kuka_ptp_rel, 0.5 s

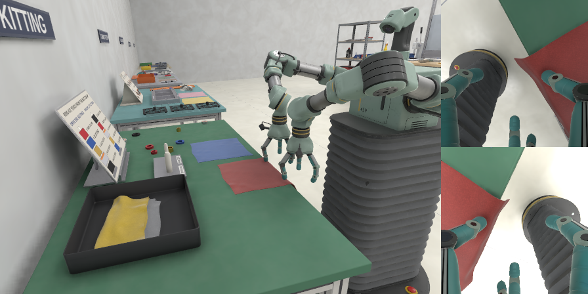R joints 110 19 -122 105 -97 73 57, 464 -77 18, -1 0 -100, -100 -1 1, 99, tips 0 -54 148, 51 30 147, -51 29 147. L joints 111 20 -125 108 -96 70 59, 459 90 17, 0 1 -100, 100 1 0, 98, tips 0 53 147, 51 -29 147, -52 -29 147. Torso joints 315. Base. Camera 906 889 481, -18 -91 -37, -98 22 -5

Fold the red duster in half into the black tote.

R: PTP_REL {A1 0.38, A2 -1.01, A3 -4.43, A4 11.82, A5 -26.32, A6 -3.88, A7 26.31}
R: GRIP(102.7)
R: SET_thumb({thumb_x 0.0, thumb_y -3.5, thumb_z -0.9})
L: PTP_REL {A1 0.42, A2 -1.55, A3 -4.44, A4 11.71, A5 -27.34, A6 -3.27, A7 26.96}
L: GRIP(103.1)
L: SET_thumb({thumb_x 0.0, thumb_y 4.4, thumb_z 0.0})
